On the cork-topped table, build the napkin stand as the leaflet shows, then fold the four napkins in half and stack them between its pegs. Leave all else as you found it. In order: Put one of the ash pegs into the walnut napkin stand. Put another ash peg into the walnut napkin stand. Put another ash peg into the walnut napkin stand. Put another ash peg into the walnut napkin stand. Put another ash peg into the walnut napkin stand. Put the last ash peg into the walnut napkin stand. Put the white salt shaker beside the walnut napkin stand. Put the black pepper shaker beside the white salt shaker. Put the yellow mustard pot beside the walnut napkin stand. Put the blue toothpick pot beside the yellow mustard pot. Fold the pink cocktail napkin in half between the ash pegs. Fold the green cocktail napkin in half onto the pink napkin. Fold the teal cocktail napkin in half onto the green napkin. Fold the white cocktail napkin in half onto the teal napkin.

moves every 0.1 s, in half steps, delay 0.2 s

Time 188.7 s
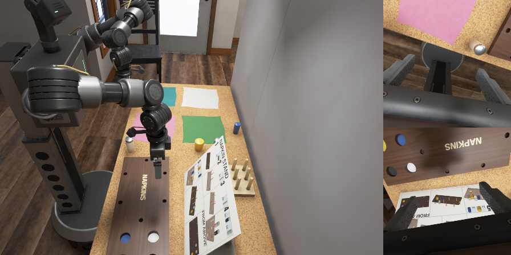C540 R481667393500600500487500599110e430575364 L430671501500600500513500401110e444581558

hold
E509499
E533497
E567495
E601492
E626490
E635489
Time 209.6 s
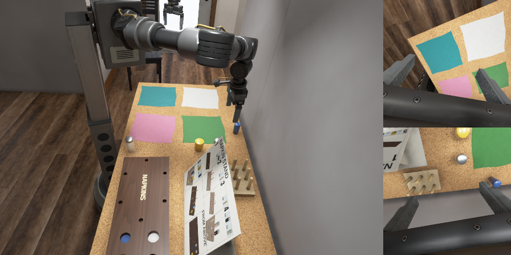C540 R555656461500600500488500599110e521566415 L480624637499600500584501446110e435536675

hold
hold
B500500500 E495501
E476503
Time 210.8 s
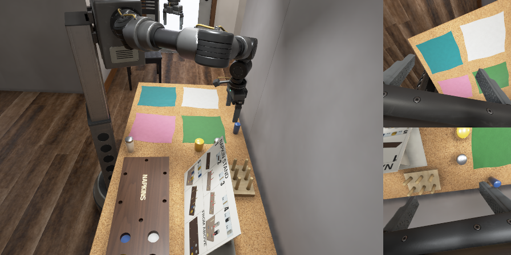C540 R555656461500600500488500599110e521566415 L479624637500600500584500446110e435536675

E401511
E436507
hold
hold
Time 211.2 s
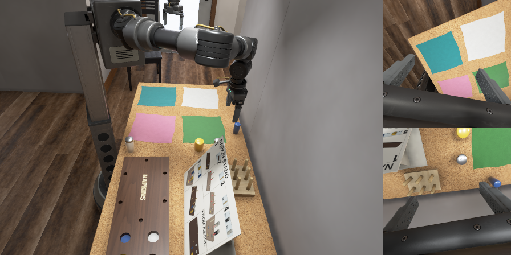C540 R555656461500600500488500599110e521566415 L479624637500600500584500446110e435536675

hold
hold
hold
hold
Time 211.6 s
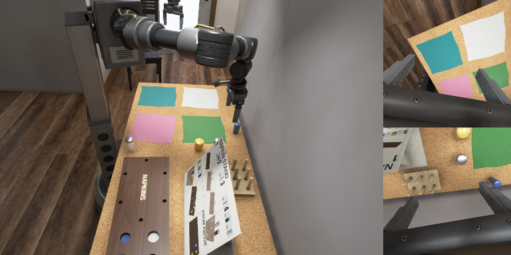C540 R555656461500600500488500599110e521566415 L479624637500600500584500446110e435536675

R504504498500500500497
R509510495500500500489
R517520489500502500500
R526530485500502500486
R537542479500502500500
R545552477500502500486
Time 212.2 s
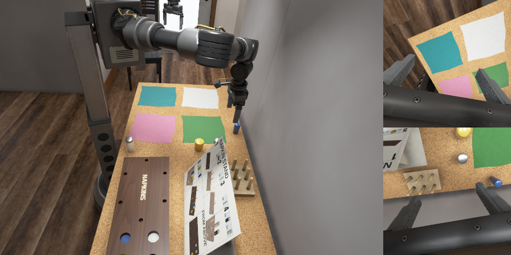C540 R557658460500600500489500599092e522567416 L479624637500600500584500446110e435536675

R547558474500504500500
R548560471500504500491e516538514
R545562466e514538515
R543562465499502498492
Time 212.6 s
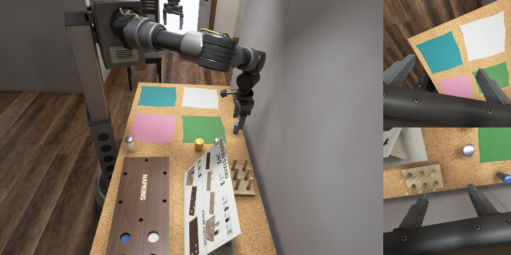C540 R565668455500600500490500600065e525572419 L479624637500600500584500446110e435536675

R537562463499504498500
R536560464499504498493
R535562462
R536560464502502499496e513550520
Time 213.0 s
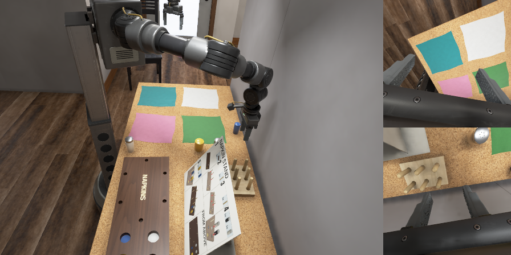C540 R573680448499600500493500600049e528579423 L479624637500600500584500446110e434536675

R530552467e509546518
R524544472e509538518
R515530481499502498500e508518516
R508518489e507514510
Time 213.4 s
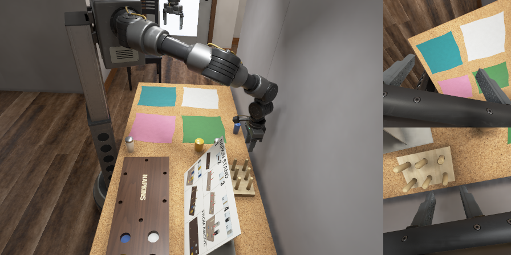C540 R579691441499600501494499600044e531588427 L479624637500600500584500446110e434536675

R503506496
R502502499500500500497
R502500499500500500497
hold
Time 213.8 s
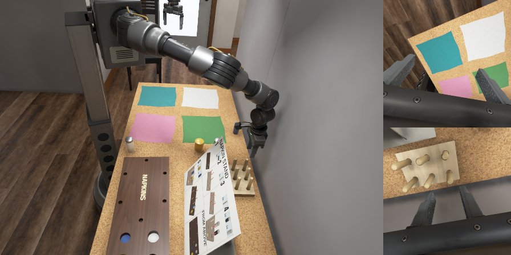C540 R581695439500600500495500600044e531589429 L479624637500600500584500446110e435536675

hold
hold
R498498501
hold
hold
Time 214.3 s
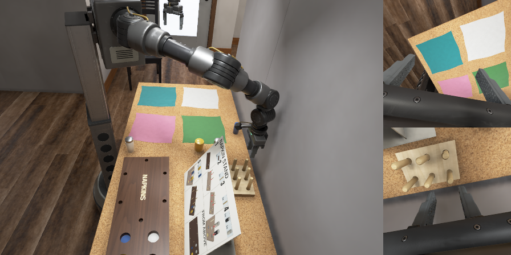C540 R581695439500600500495500600041e531589429 L479624637500600500584500446110e435536675

hold
R500504500
R501510502
R499518503
R498526505
R498538505
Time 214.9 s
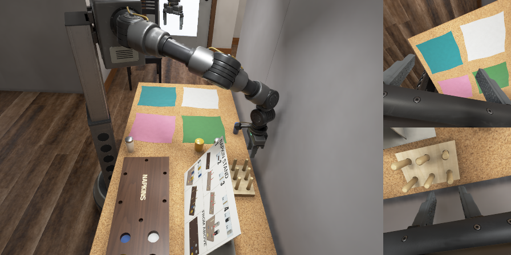C540 R581696439500600500495500600041e532590429 L479624637500600500584500446110e435536675

R499546507
R500550504
R500552504
R500552504
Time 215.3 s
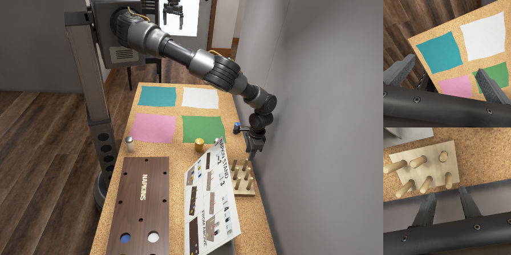C540 R581703440500600500495500600041e533596433 L479624637500600500584500446110e435536675

R499550503
R500542500
R499536498
R499524498
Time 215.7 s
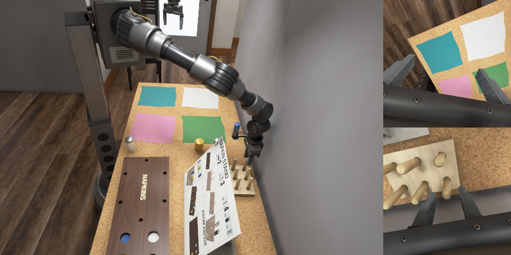C540 R581713441499600500495500600041e533604438 L479624637500600500584500446110e435536675

R500516500
hold
hold
hold
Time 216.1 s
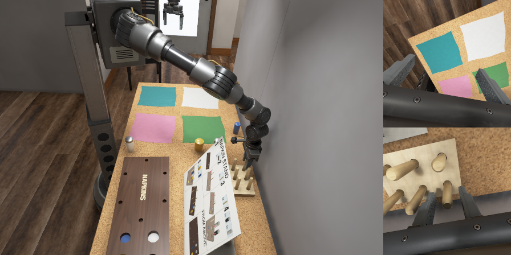C540 R581718441500600500495500600041e533607440 L479624637500600500584500446110e435536675

R500500500500500500460
hold
hold
hold
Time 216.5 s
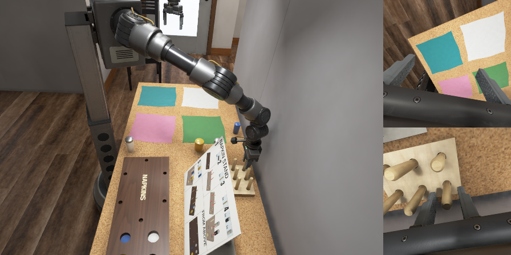C540 R581718441500600500495500600023e533607440 L479624637500600500584500446110e435536675

hold
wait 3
R500492500
R500482500
R500464500
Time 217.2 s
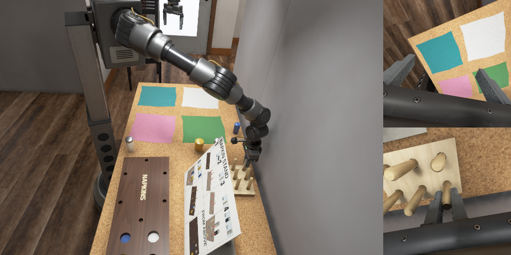C540 R581717441500600500494500600015e533607440 L479624637500600500584500446110e435536675

R498450501e500454473
R496434506e500442469
R494426514e497438468
R488428533500496500500
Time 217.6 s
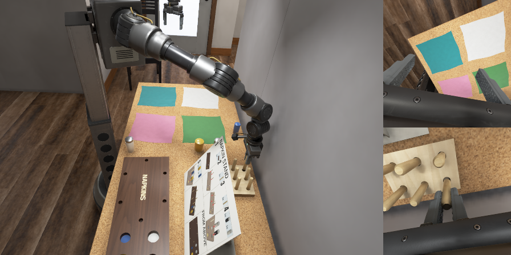C540 R581709441500600500494500600015e533599435 L479624637500600500584500446110e435536675

R480436553500492500500
R474442567500490500500
R472446573500490500500
R467450573501490502500
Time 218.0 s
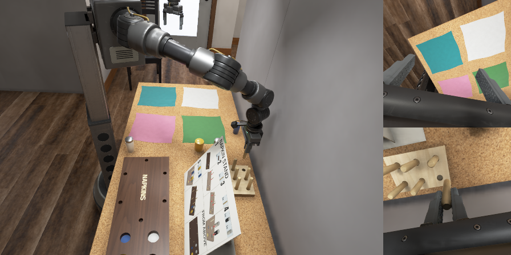C540 R578696450501600500491500600015e532589430 L479624637500600500584500446110e435536675

R464454570501490502500e507470505
R450464552501490502500
R433474532500490500500
R416486511500490500500
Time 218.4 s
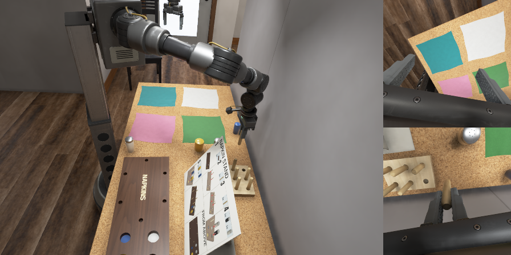C540 R572688462500600500485500599015e532585429 L479624637500600500584500446110e435536675

R406492501500488500500
R402496496501488502500
R402496498501488502500
R405496499501490502500e474498466
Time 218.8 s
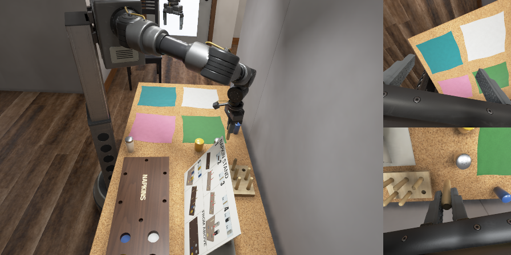C540 R554685465501600500477500597015e527583421 L479624637500600500584500446110e435536675

R403496500499490503500e479496472
R402496498499488503500
R402496496500488500500
R405496494500488500500
